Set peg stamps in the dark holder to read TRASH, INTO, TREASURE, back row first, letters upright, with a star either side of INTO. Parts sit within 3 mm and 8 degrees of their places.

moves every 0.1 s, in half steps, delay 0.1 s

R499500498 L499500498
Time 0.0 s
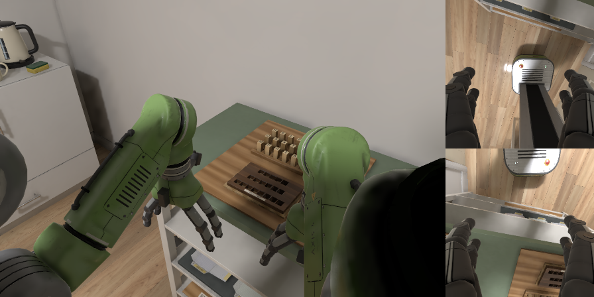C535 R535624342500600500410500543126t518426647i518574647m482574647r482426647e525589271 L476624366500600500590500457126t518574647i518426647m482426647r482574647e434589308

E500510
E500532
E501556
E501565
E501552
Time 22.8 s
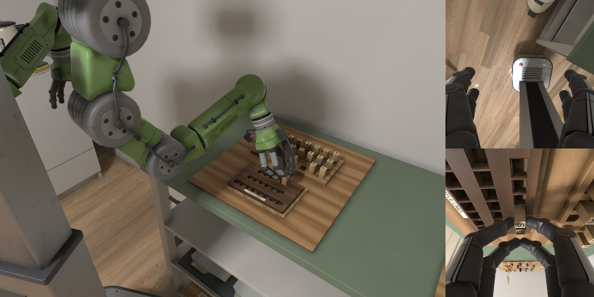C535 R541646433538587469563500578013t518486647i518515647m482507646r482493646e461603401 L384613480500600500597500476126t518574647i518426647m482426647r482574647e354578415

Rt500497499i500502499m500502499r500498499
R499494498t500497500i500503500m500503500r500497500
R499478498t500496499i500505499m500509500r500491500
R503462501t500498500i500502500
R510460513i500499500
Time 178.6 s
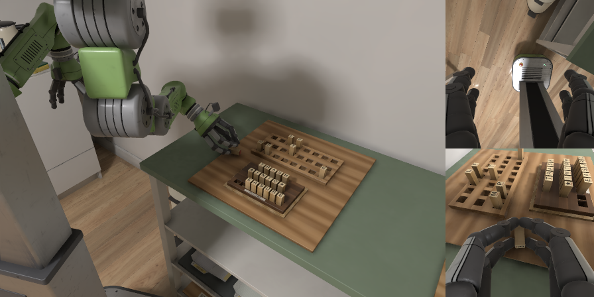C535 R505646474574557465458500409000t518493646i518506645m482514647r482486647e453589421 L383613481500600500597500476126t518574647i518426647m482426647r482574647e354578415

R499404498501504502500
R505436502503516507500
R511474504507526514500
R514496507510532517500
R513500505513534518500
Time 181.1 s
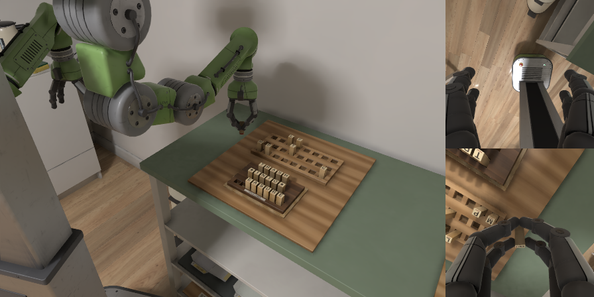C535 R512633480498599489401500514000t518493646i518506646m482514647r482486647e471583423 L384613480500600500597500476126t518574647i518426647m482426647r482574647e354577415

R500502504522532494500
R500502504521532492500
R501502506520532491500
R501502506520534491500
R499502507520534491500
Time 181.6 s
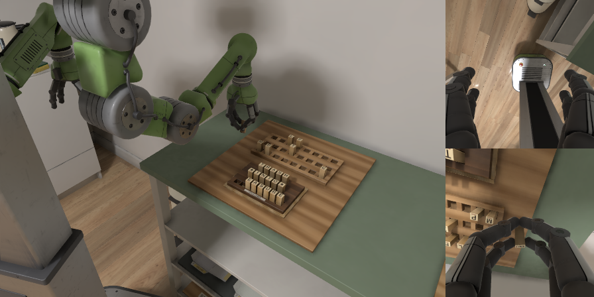C535 R513633482504600507409500542000t518493646i518506646m482514647r482486647e468592417 L384613480500600500597500476126t518574647i518426647m482426647r482574647e354577415

R500502509519532489500
R502504508518532487500
R502504508517534485500
R500502509517534485500
R500502509516532483500
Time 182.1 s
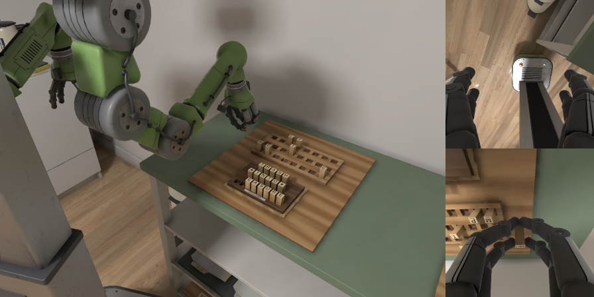C535 R514634485520596521428500569000t518493646i518506646m482514647r482486647e462599410 L384613480500600500597500476126t518574647i518426647m482426647r482574647e354577415

R501502511516532483500
R502504513514534482500
R503504512511534481500
R503502512511532481500
R503502512510532480500
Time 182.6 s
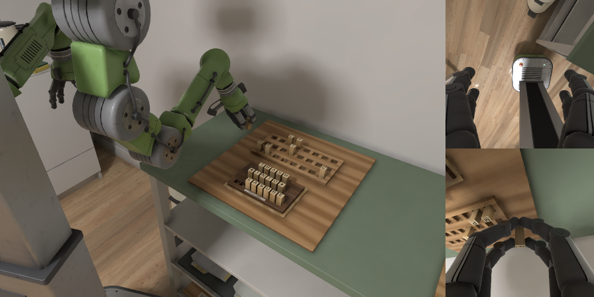C535 R515635488539589523448500585000t518493646i518506646m482514647r482486647e458601407 L383613480500600500597500476126t518574647i518426647m482426647r482574647e354577415

R502508513510532480500
R501526506507520488500
R501544502
R499556498
R499554498500500500500
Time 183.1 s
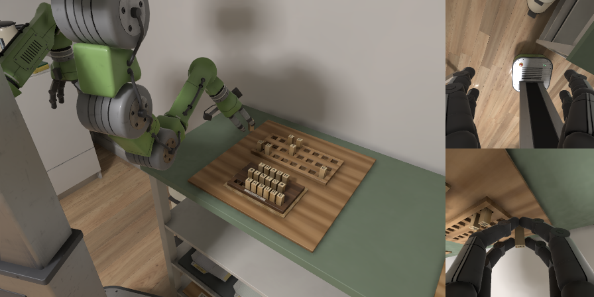C535 R516640490554582519466500594000t518493646i518506646m482514647r482486647e456603407 L383613481500600500597500476126t518574647i518426647m482426647r482574647e354578415

R498534496
R499512498
R499500498
hold
R499500498
R499506498
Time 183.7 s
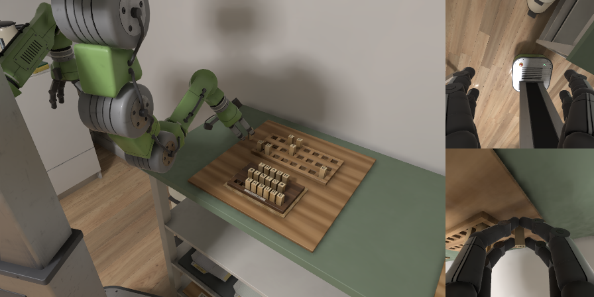C535 R516648490554582519466500594000t518493646i518506646m482514647r482486647e456604406 L383613480500600500597500476126t518574647i518426647m482426647r482574647e354578415

R499512498
R499514498
R499510498
R499506498
R499504498
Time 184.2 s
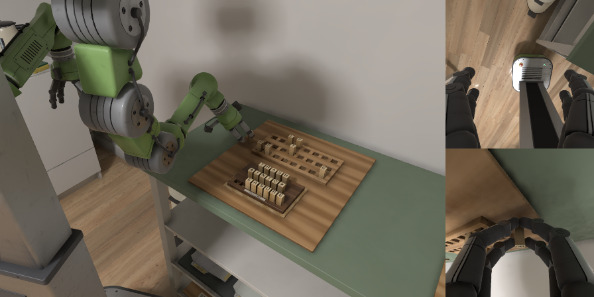C535 R516651490554582519466500594000t518493646i518506646m482514647r482486647e456605406 L384613481500600500597500476126t518574647i518426647m482426647r482574647e354578415

hold
hold
hold
Rt500498500i500502500m500497498r500503499
Rt500490500i500510500m500504499r500496499
Rt500485501i500516501m500508500r500492500
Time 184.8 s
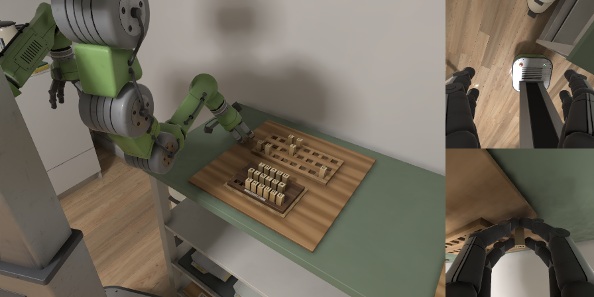C535 R516652490554582519466500594000t518493646i518507646m482514647r482486647e456605406 L383613480500600500597500476126t518574647i518426647m482426647r482574647e354578415

Rt500487501m500509500r500491500
Rt500493500m500506500r500494500
hold
hold
hold
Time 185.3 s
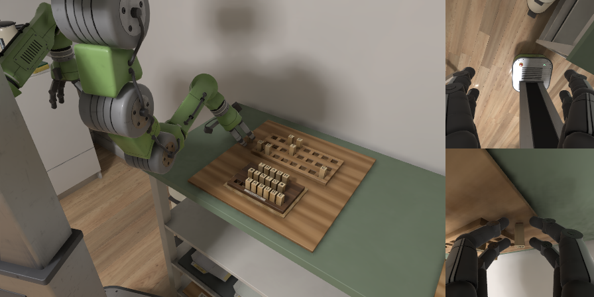C535 R516652490554582519466500594029t518477646i518523647m482523646r482477646e456605406 L383613480500600500597500476126t518574647i518426647m482426647r482574647e354577415

R499490498
R499478498
R499464498
R499454498
R499446498
R499446498
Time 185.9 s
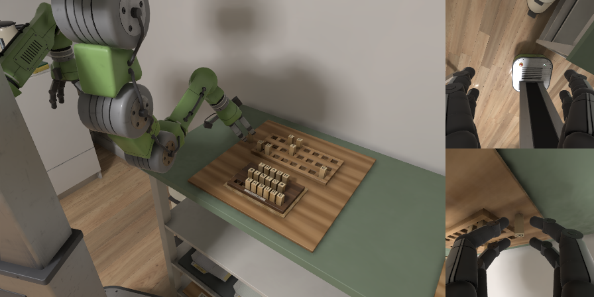C535 R516645490554582520466500594029t518477646i518523647m482523646r482477646e456604406 L383613480500600500597500476126t518574647i518426647m482426647r482574647e354577415

R499462498
hold
hold
hold
hold
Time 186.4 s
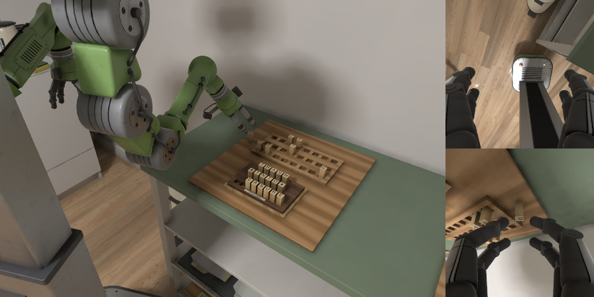C535 R516638490554582519466500594029t518477646i518523647m482523646r482477646e456603408 L383613480500600500597500476126t518574647i518426647m482426647r482574647e354577415

R502498499500514500500t500502500i500497500m500498500r500502500
R504498500500530500500i500496499m500497500r500503500
R504500500499538503500t500506498i500490497m500491497r500508498
R504500500499536503500t500499500i500499500m500499500r500499500
R506500499499536503500t500503499i500495499m500495499r500504499
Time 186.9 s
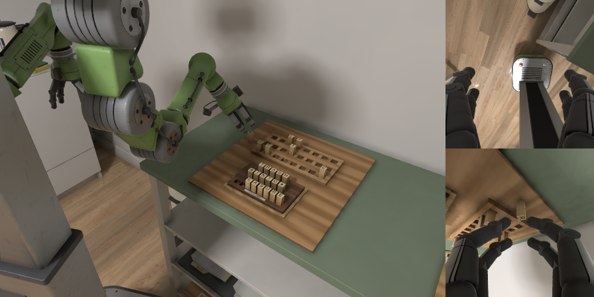C535 R517638490556583508486500599019t518481645i518516645m482518645r482481645e458602413 L383613481500600500597500476126t518574647i518426647m482426647r482574647e354578415

R505498497501538502500t500499501i500504501m500503501r500498501
R505498497501538502500t500502500i500498500m500498500r500503500
R505500497501536502500t500499501i500504501m500503501r500498501
R505500497500536504500r500499501
R505500497500536504500
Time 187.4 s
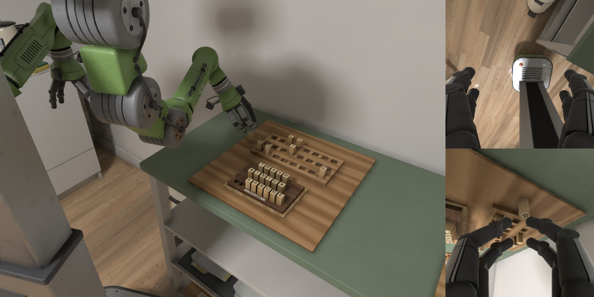C535 R519638490554584490518500598021t518481646i518518646m482518646r482481646e461598422 L383613480500600500597500476126t518574647i518426647m482426647r482574647e354578415

R506498499501536502500
R504500498501536502500
R504498498501538502500
R505498497502538504500
R505498497502536504500
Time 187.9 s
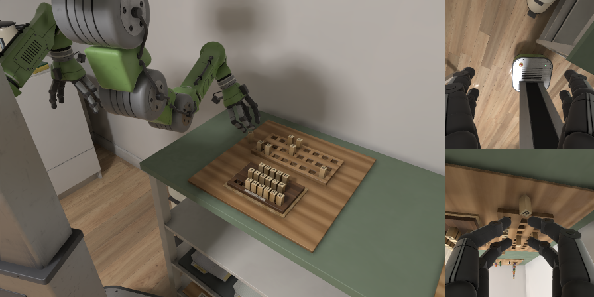C535 R520639489546585474549500587023t518480647i518520646m482520646r482480647e465593432 L383613481500600500597500476126t518574647i518426647m482426647r482574647e354578415

R504500498501536502500
R504500498503536501500
R504498498503536501500
R504498498504536503500
R504498498503536501500
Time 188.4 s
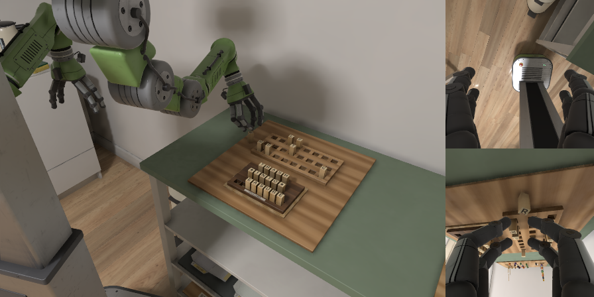C535 R521639489534586462574500567023t518480647i518520646m482520646r482480647e470588440 L384613481500600500597500476126t518574647i518426647m482426647r482574647e354578414

R504500498503536501500
R504498498501536502500
R504498498504536503500
R504498498503534501500
R499498498503522501500
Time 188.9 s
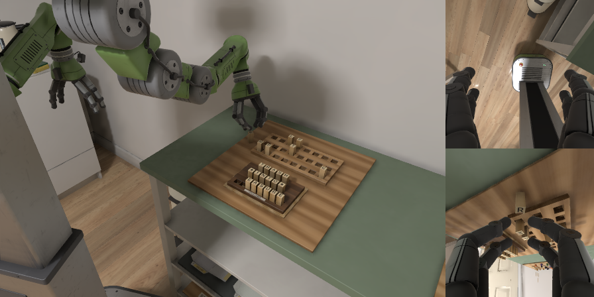C535 R522639489518587455593500537023t518480647i518520646m482520646r482480647e477580447 L384613481500600500597500476126t518574647i518426647m482426647r482574647e354578414

R499496498
hold
R499498498500500500500
hold
hold
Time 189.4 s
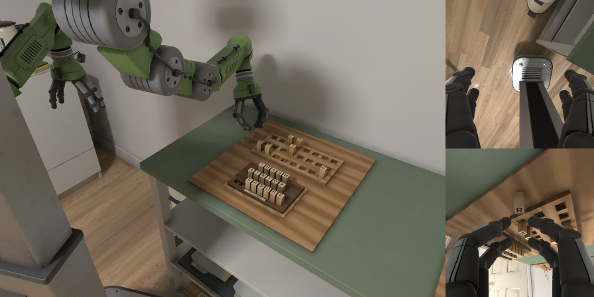C535 R522639489516587454594500533023t518480647i518520646m482520646r482480647e478579448 L383613480500600500597500476126t518574647i518426647m482426647r482574647e354577414

R499506498
R497516499
R497522499
R497524499
R499522498
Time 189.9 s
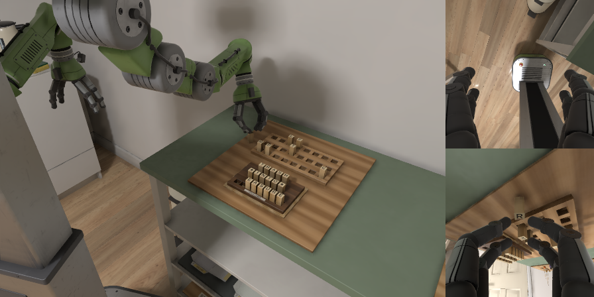C535 R522643489516587454594500533023t518480647i518520646m482520646r482480647e478580449 L384613480500600500597500476126t518574647i518426647m482426647r482574647e354577414

R498520496
hold
R498502496
hold
hold
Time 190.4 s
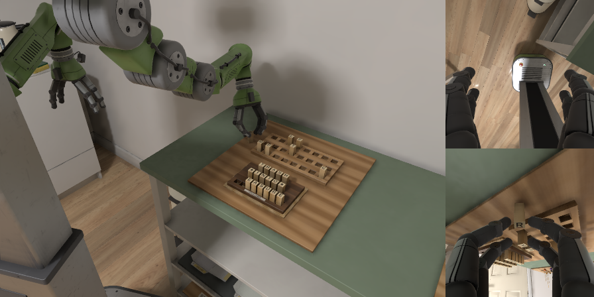C535 R522646489516587454594500534023t518480647i518520646m482520646r482480647e478580449 L384613481500600500597500476126t518574647i518426647m482426647r482574647e354577414

R499498498
hold
Rt500505500i500495500m500496500r500505500
hold
Rt500505500m500495500r500506500
Rt500505500i500495500m500495500r500506500
Rt500505500i500495500m500496500r500506500
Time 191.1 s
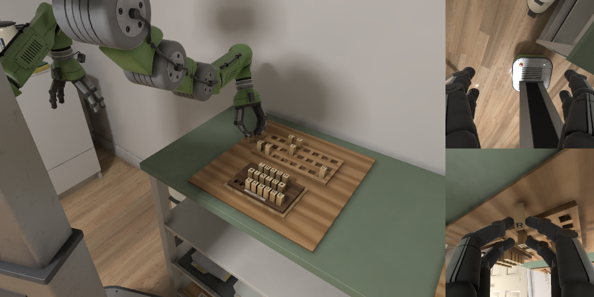C535 R522646489516587454594500534015t518485647i518516647m482516646r482485647e478580449 L384613481500600500597500476126t518574647i518426647m482426647r482574647e354577414

Rt500499500i500500499m500495500r500506500
Rt500499499i500500499m500495500r500506499
Rm500495500r500506499
Rm500495500
Rm500495500r500503500
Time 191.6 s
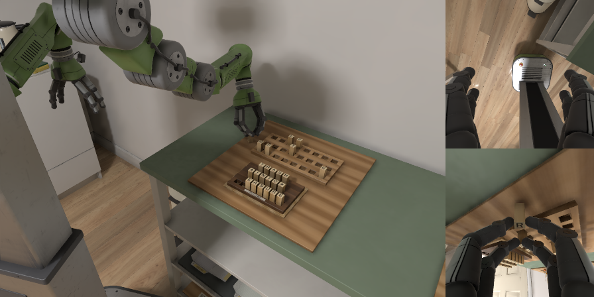C535 R522646489516587454594500534015t518485646i518516646m482509647r482494646e478580449 L384613481500600500597500476126t518574647i518426647m482426647r482574647e354577414

Rt500502499i500497499m500497498r500502499
Rt500505498i500492497m500493496r500507496
Rt500506498i500491497m500493496r500508496
hold
Ri500493498
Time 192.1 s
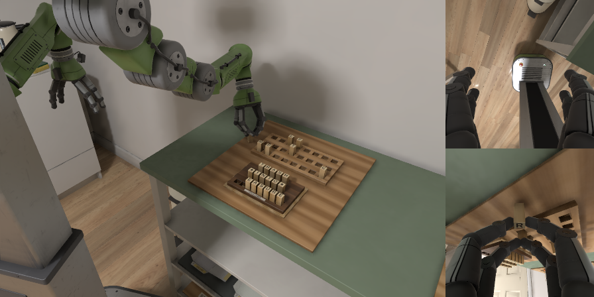C535 R522646489516587454594500534012t518486646i518514646m482507646r482495646e478580449 L384613480500600500597500476126t518574647i518426647m482426647r482574647e354577414

hold
R499494498
R499488498
R499484498
R496484497
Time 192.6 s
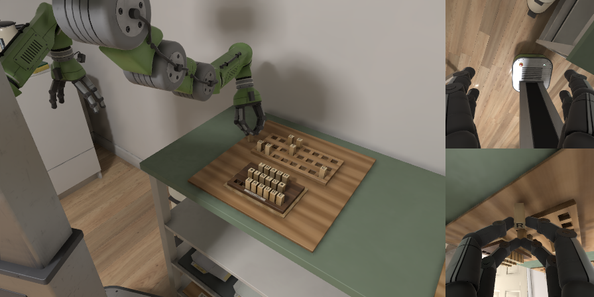C535 R522645489516587454594500534012t518486646i518514646m482507646r482495646e478580449 L384613481500600500597500476126t518574647i518426647m482426647r482574647e354577414

R499486498500492500500
R499492498500478500500
R499496498500466500500
R499498498500462500500
R500498500500462500500
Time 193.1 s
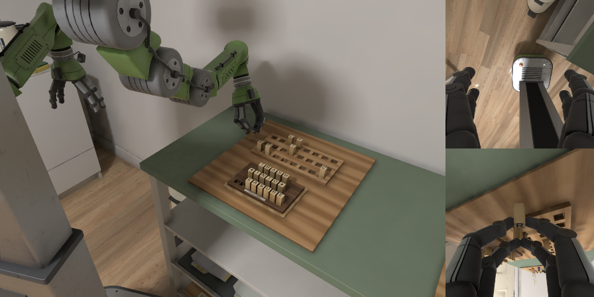C535 R523643489523588458587500549012t518486646i518514646m482507646r482495646e476583446 L384613481500600500597500476126t518574647i518426647m482426647r482574647e354577414

R502498499499462498500
R499498498499462498500
R500498500500462500500
R500504500500470500500
R500512500500484500500
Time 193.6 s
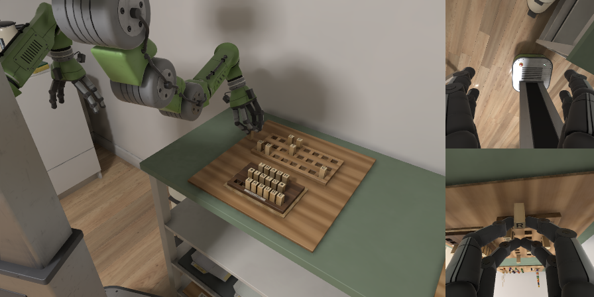C535 R524643490536587468566500575012t518486646i518514646m482507646r482495646e471589439 L384613480500600500597500476126t518574647i518426647m482426647r482574647e354577414

R499516498
R499512498
hold
hold
R499498498
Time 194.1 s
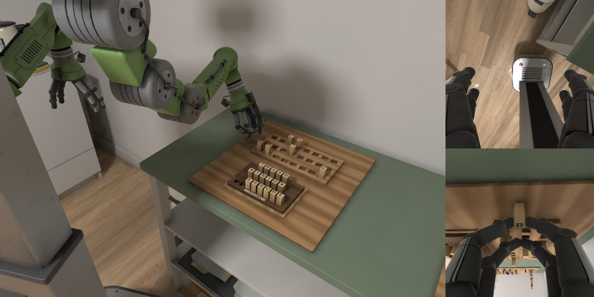C535 R524646490538587469563500577012t518486646i518514646m482507646r482495646e470591438 L384613480500600500597500476126t518574647i518426647m482426647r482574647e354577414

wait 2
Rt500502500i500496499m500496499r500504499
Rt500501500i500499500m500499500r500501500
Rt500499500i500501500m500501500r500499500
Rt500498500i500502500m500502500r500498500
Rt500498499i500502499m500502499r500498499
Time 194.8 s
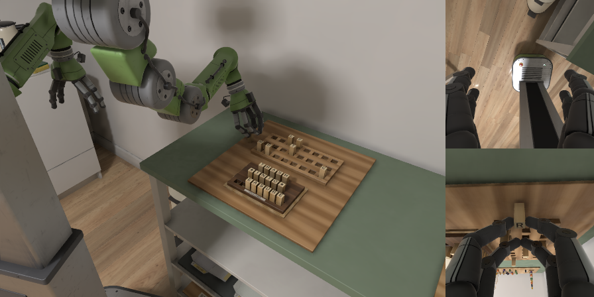C535 R524646490538587469563500577014t518485647i518515647m482508647r482494646e470591438 L384613481500600500597500476126t518574647i518426647m482426647r482574647e354577414

Rt500497500i500503500m500503500r500497500
Rt500495500i500505500m500510500r500490500
Rt500497500i500503500r500488500
Rm500508500r500490500
hold
